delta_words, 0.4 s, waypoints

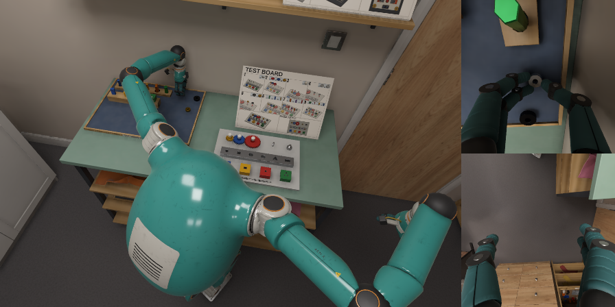R 531 811 288, 0 100 0, 17 0 98, 126, tips 0 -75 146, 12 74 147, -12 74 147. L -210 996 1156, 1 100 0, 27 0 96, 13, tips 0 13 145, 12 -20 146, -12 -14 146. Base. Camera 1824, 4 80 60, 100 -5 0

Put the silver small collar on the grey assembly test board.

R right 0i500500500m500500500 L right 22 up 47 near 21 tipaway 0 close 13t500496498i500505499m500502499 B500500500
